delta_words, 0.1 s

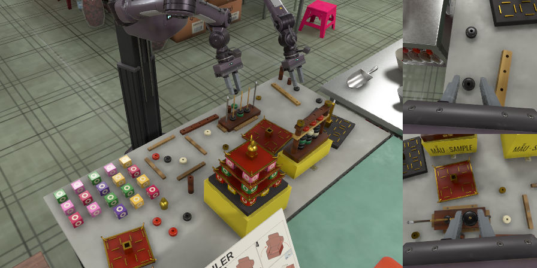R 134 815 1153, 32 87 -38, -77 0 -64, 28. L 459 944 1401, 32 87 -39, -77 0 -63, 38. Base. Camera 1812, 0 67 74, 100 0 0

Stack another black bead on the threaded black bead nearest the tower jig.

R right 1 down 2 close 28 L right 0 B500500500
